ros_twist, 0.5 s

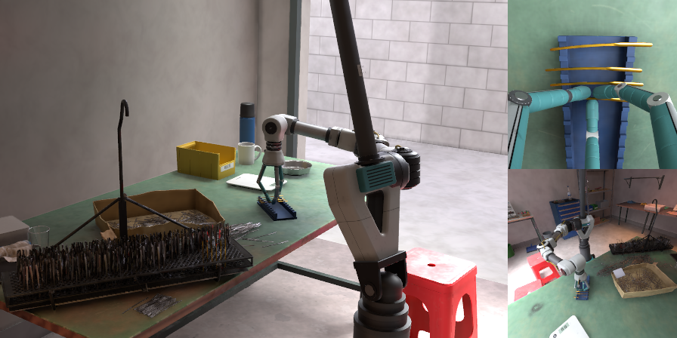R 731 -253 31, 0 0 -100, -82 -58 0, 5, tips 0 -9 199, 7 4 199, -9 5 200. Base. Camera -1056 1460 843, 71 -65 -27, -67 -74 1

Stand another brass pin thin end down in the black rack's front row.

twist: {linear: {x: -0.018, y: -0.016, z: 0.000}, angular: {x: -0.01, y: 0.01, z: -0.02}}
gripper: {position: 0.002}
thumb: {thumb_x: 0.000, thumb_y: 0.000, thumb_z: 0.000}
index: {index_x: 0.000, index_y: 0.000, index_z: 0.000}
middle: {middle_x: 0.000, middle_y: 0.000, middle_z: 0.000}
cmd_vel: {linear: {x: 0.000, y: 0.000}, angular: {z: 0.000}}
